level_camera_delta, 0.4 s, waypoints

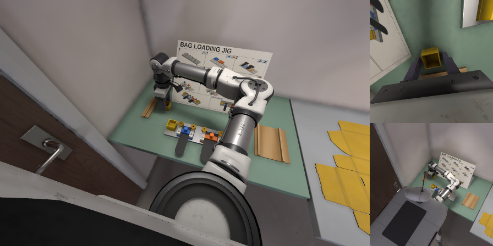R -99 517 507, -1 100 -1, -27 -1 -96, 54. Base. Camera 1370, 0 81 59, 100 0 0

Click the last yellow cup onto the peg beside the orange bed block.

R500510500500500500460 B500501500
